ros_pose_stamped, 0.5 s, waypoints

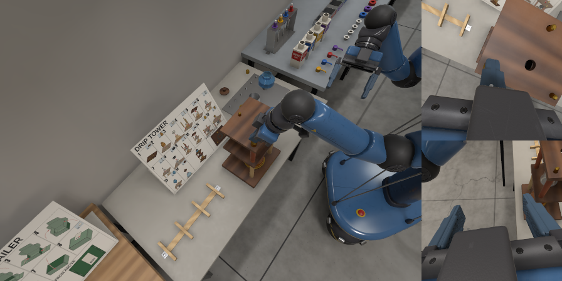R 444 -9 393, 31 79 -53, 93 -37 0, 94. L 718 162 344, 41 -11 -90, -27 -96 -1, 0. Base. Camera 720 536 988, 18 -47 -86, -98 -15 -12
right_pose: {position: {x: 0.4438, y: -0.0094, z: 0.3931}, orientation: {x: -0.723, y: -0.492, z: -0.402, w: 0.272}}
right_gripper: {position: 0.0937}
left_pose: {position: {x: 0.7175, y: 0.1624, z: 0.3438}, orientation: {x: 0.967, y: -0.132, z: 0.216, w: 0.027}}
left_gripper: {position: 0.0000}
base: {forward: 0.0000, left: 0.0000, turn_left: 0.000}

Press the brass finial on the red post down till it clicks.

right_pose: {position: {x: 0.4471, y: -0.0088, z: 0.3919}, orientation: {x: -0.724, y: -0.492, z: -0.400, w: 0.273}}
left_pose: {position: {x: 0.7184, y: 0.1623, z: 0.3332}, orientation: {x: 0.969, y: -0.132, z: 0.207, w: 0.028}}
base: {forward: 0.0001, left: 0.0001, turn_left: 0.000}
